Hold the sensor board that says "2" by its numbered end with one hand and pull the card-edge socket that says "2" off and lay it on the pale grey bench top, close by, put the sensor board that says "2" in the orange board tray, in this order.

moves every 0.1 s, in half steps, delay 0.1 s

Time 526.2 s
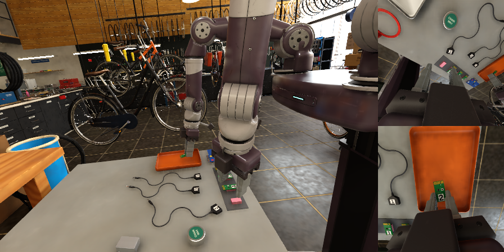C518 R494599434481598495476501597023e521475435 L525577344499597526441479578045e543454329

hold
R503500499 L503500499
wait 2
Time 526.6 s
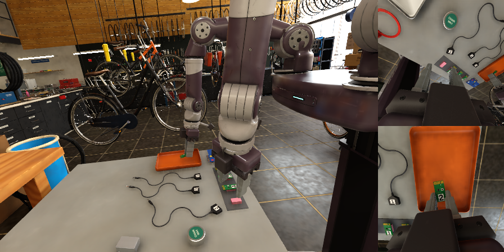C518 R494599434481598495476501597023e521476435 L525578344499597526441479578045e543454328

hold
R503500499 L503498499
R503504499
R503508499
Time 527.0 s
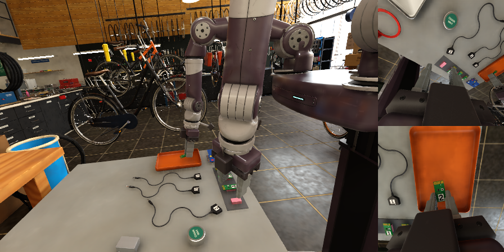C518 R494599434481598495476501597023e520476435 L525577344499597526441479578045e543454328

R503510499
R503512499
